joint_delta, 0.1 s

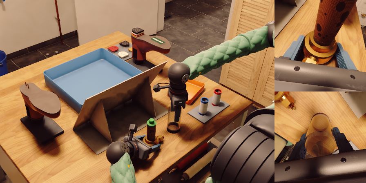R joints 69 48 -91 125 -111 85 23, 576 -143 89, 0 0 -100, 83 -57 0, 56. L joints 2 20 -22 115 -106 69 -57, 575 4 21, 8 -90 -42, -100 -9 0, 68. Torso joints 748. Camera -67 692 993, 58 -55 -60, -69 -73 1

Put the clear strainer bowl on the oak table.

R499500499499498498498461 L500500499500498500500490
